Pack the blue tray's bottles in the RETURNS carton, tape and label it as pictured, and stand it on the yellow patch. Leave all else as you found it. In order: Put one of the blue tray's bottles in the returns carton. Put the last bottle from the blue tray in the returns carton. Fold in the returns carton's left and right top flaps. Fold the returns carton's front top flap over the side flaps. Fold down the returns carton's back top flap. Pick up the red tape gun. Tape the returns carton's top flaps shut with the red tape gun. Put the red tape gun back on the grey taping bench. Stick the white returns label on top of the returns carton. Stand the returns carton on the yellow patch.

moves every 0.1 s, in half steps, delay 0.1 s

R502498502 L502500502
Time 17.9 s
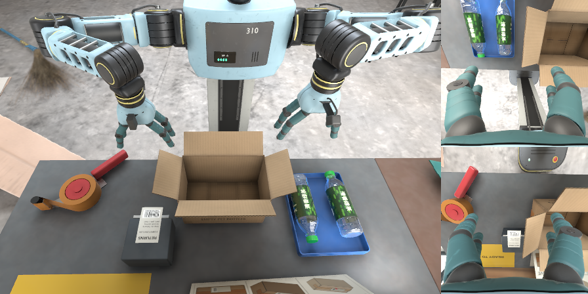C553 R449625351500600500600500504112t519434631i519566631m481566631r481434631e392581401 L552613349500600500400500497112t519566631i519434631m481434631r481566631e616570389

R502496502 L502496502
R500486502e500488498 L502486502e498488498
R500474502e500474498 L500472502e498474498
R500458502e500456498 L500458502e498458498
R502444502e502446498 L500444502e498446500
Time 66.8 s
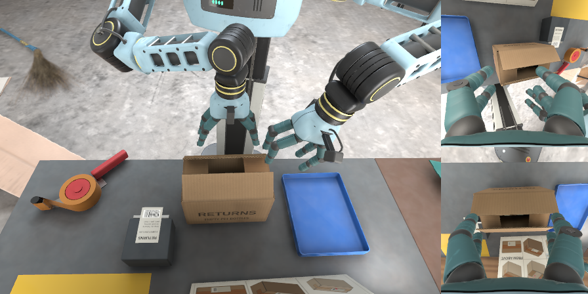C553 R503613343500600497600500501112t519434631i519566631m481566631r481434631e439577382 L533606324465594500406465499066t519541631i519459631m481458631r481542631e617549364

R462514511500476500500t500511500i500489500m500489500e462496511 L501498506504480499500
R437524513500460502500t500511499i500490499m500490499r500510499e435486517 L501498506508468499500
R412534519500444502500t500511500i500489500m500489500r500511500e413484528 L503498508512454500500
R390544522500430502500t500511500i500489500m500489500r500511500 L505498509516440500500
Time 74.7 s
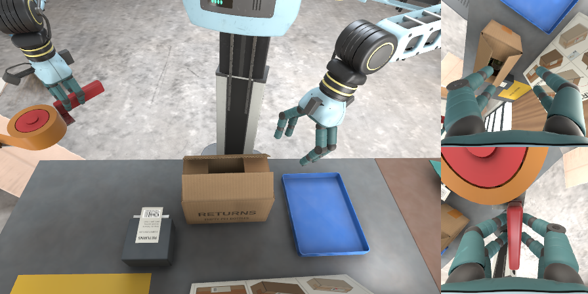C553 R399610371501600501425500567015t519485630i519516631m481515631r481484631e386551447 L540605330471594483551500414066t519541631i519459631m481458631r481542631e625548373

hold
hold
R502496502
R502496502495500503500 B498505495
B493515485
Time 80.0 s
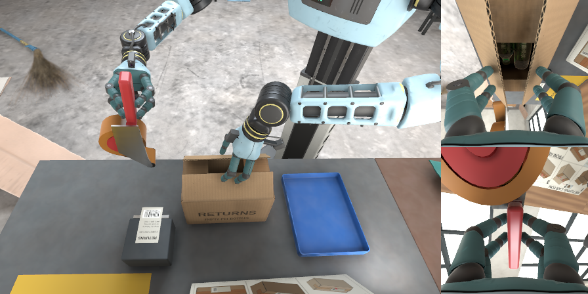C553 R449593344512505401598517512015t519485630i519516631m481515631r481484631e479581468 L505633336466594499503500400067t518541631i519459631m481458631r481542631e598561324

R541544455492514489500 L504532501
R547554469495508495500 L504530501i500499500
R546556478 L504530501t500501500i500499500e493508505
R541550486 L504528501
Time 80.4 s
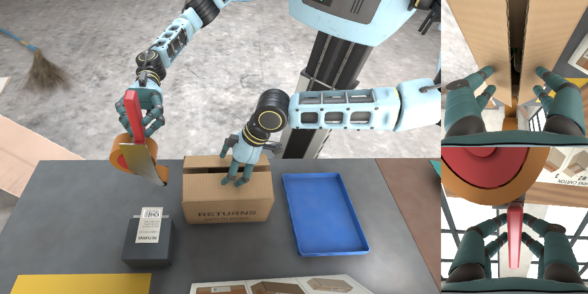C553 R455600337504500400599509504015t519485630i519516631m481515631r481484631e484589462 L505637336466594499503500400066t518541631i519458631m481458631r481542631e597564325

R534540491 L504528501i500500501
R525528494 L504524499t501501501i500500501
R519518497502500500500 L504524499
R510508499
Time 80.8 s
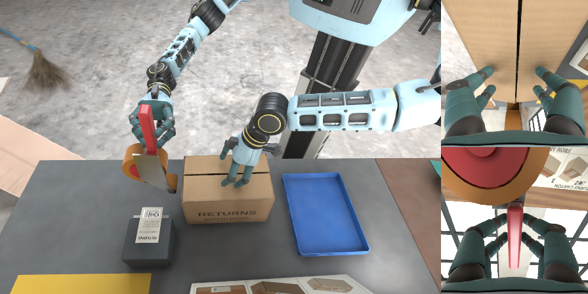C553 R460606336503499400600509503015t519485630i519516631m481515631r481484631e489595460 L505640336466594499503500400065t518541631i519459630m481458631r481542631e596564325

hold
hold
Lt501503500
R502498498 Li500497502
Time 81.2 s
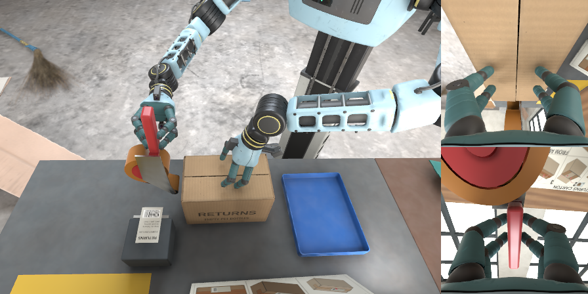C553 R460607336503500400600509503015t519485630i519516631m481515631r481484631e489595460 L505640336466594499503500400064t518540631i519460631m481458631r481542631e596564325

hold
Lt501504500
hold
Li500496501
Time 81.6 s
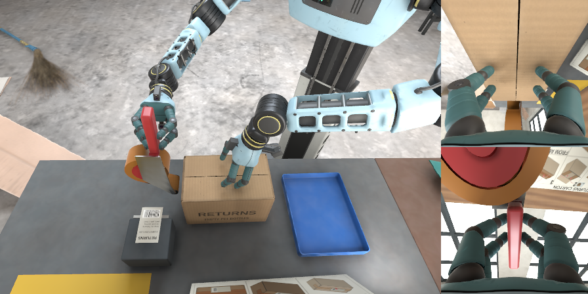C553 R460607336503500400600509503015t519485630i519516631m481515631r481484631e489595460 L505640336466594499503500400065t519541631i519460632m481458631r481542631e596564325

R502496498
hold
Lt500504500i500495500
R500498498
hold
Li500494500
hold
R504498499500500498500
R508498499501500496500
R516498498501500490500 Li500494500
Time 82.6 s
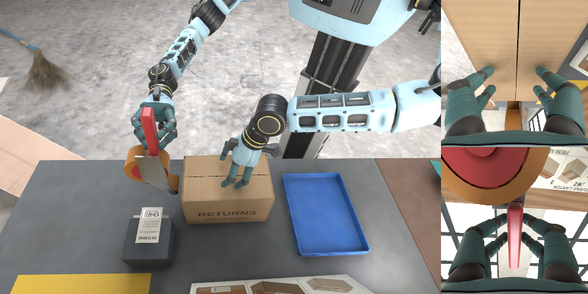C553 R460607335503500400600509503015t519485630i519516631m481515631r481484631e489595459 L505640336466594499503500400065t519541631i519460631m481458631r481542631e596564325

R523498497500500486500 Li500493500
R527498496501500482500
R529498494501500480500
R527496494501498480500
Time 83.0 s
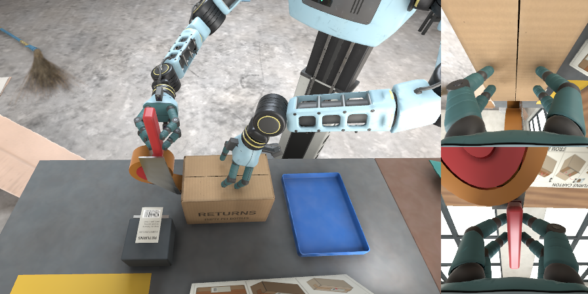C553 R463607335503500400600503503015t519484630i519515631m481516631r481484631e489595460 L505640336466594499504500400065t519541631i519459631m481458631r481542631e596564325

R525494496500498484500i500461472 Lt500505501
R519488497500498488500i500463474 Li500492501
R514478498
R510470497 Lt500505500
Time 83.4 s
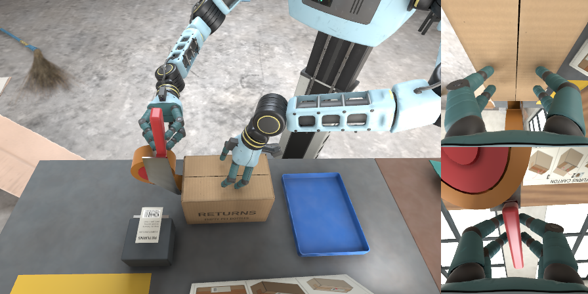C553 R465607334503500400600496503015t518481631i519512630m481516631r481485631e489595461 L505640336466594498504500400065t519541631i519459631m481458631r481542631e596564325

R508464497
R506462499
R508460499 Li500492500
R506460499
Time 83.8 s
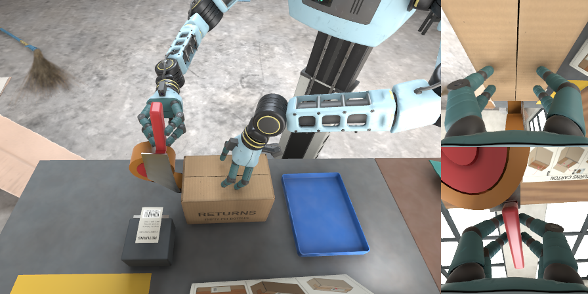C553 R466602334503500400600496503015t517481631i519512630m481517631r481485631e487593462 L505640336466594499503500400067t518543631i519459631m481458631r481542631e596564325

R508460499 Lt500503500
R508462499501498494500 Li500491500
R510464499500498498500i500465475r500539472 Lt500502499
R514468500499498504500
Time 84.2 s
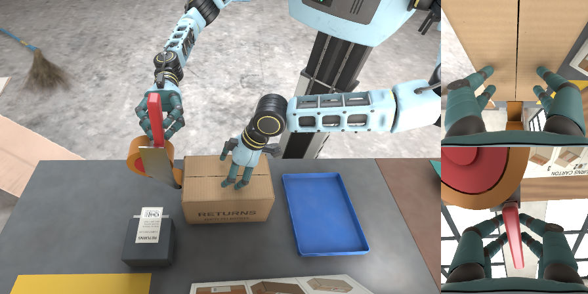C553 R466596334503500400600496503015t517481631i519512630m481517631r481485631e484589463 L505640336466594499503500400067t518543631i519459631m481458631r481542631e596564325

R516472500499500508500
R518478501499500510500 Lt501502500
R518484499500500512500
R516486500500500514500t501529485i500463474r500540471
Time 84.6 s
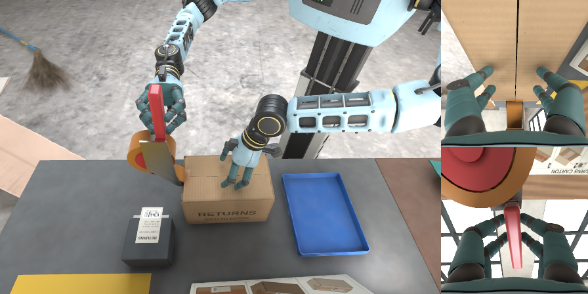C553 R468592334503500400600502503015t518482630i519514630m481516631r481485631e482587464 L505640335466594499503500400068t518542630i519458631m481458631r481542631e596564325

R516488500500498516500
R520492501500498516500i500461473 Lt501501501
R528494500500500514500
R536496501499500510500t500526486i500459471m500458470
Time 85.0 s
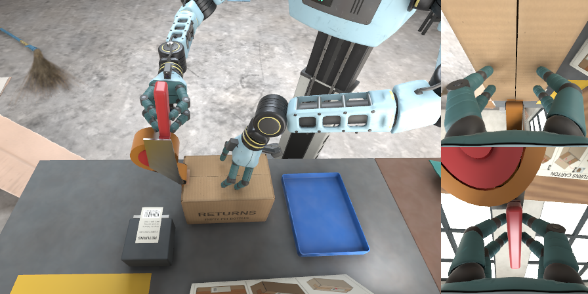C553 R470591334504500400599510504015t519485630i519516631m481516631r481485631e481586465 L505640335466594499503500400068t519542631i519458631m481458631r481542631e596564325

R544498500499500508500
R546500503
R548500501 L504512503
R544500502499500504500 L504504503
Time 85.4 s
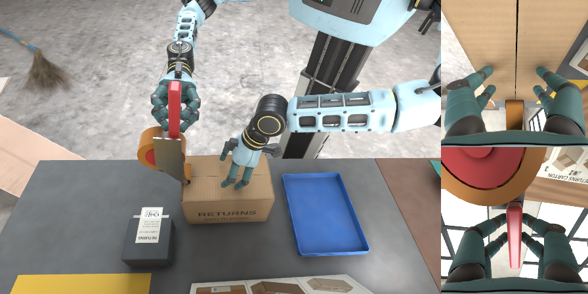C553 R476590334503500400599515503015t519484630i519515631m481516631r481485631e482586466 L505640335466594499503500400068t519542631i519458631m481458631r481542631e596564325

R534500501 L504488503t501501501
R522502501 L509476491504498503500
L518468474509498507500i500497499m500501500r500498500
L534472450518498513500t499495499i500509500m500507500r500493500
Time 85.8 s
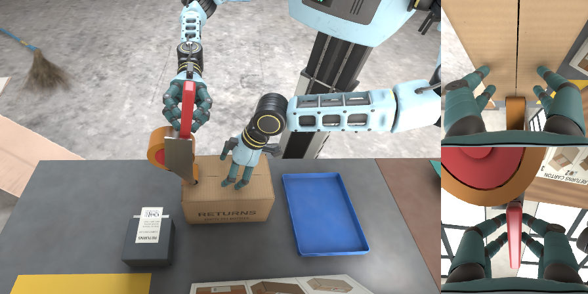C553 R481590334503500400599516503015t519484630i519515631m481516631r481485631e482587466 L506639335466594499503500400075t519543632i519452631m481458631r481542631e597564325

L551488427530498519500t499494499i500513500m500509500r500490500
L562502408537496522500t499499499i500505500m500499500r500502500
L568508397539496524500t500502500i500501500
L563514400537496524500
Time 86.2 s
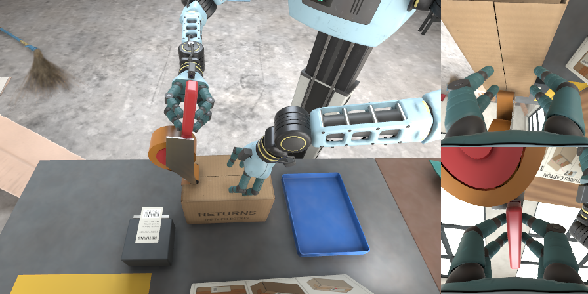C553 R482590335503500400599516503015t519484630i519515631m481516631r481485631e482587466 L511636327459591510504513401062t519539631i519460631m481464631r481535631e608565321

L555520415531496523500r500503500
R502500502 L539528439524496518500
L523536465
L513540484
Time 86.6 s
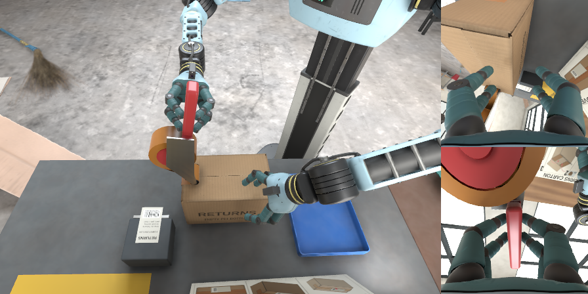C553 R482590334503500400599516503015t519484630i519515631m481516631r481485631e482587466 L520639313448582526503532405066t519541631i519459631m481459631r481541631e618570321

L505536497
L502526502
hold
hold
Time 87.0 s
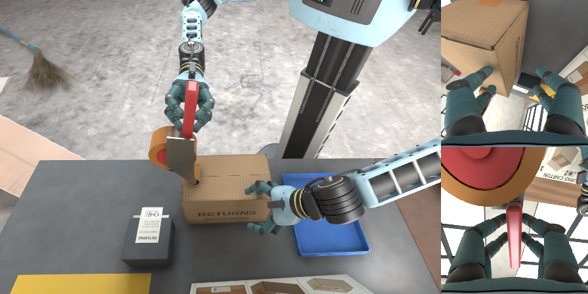C553 R482590334503500400599516503015t519484630i519515631m481516631r481485631e482587466 L521644310446580528503535406068t519541631i519457631m481459631r481541631e618574322

hold
Li500502501
L501510506
Li500503501
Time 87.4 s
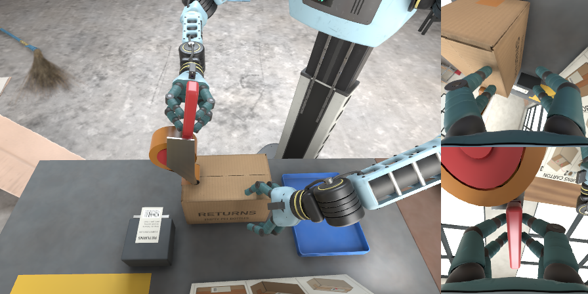C553 R482591334503500400599516503015t519484630i519515631m481516631r481485631e482587466 L521644310446579529504536407068t519541631i519457631m481459631r481541631e617574323

R508500501500498502500
R518500503501498504500 Li500504501
R534500503501500506500
R552500504501500508500
R566500504499500510500
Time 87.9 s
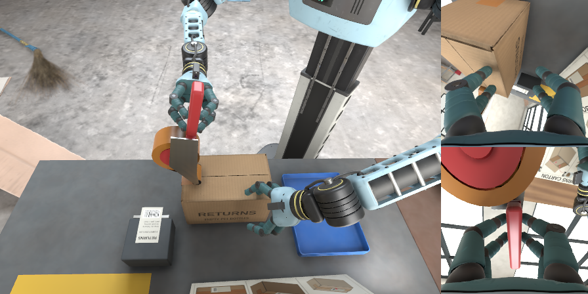C553 R485591335504500400598518504015t519484630i519515631m481516631r481485631e482586466 L521644310446579529504536407068t519541631i519457631m481459631r481541631e617574323

R574500505499500510500 Li500505501
R576500505499500510500
R578500505501500508500
R578500505501500508500 Li500505502
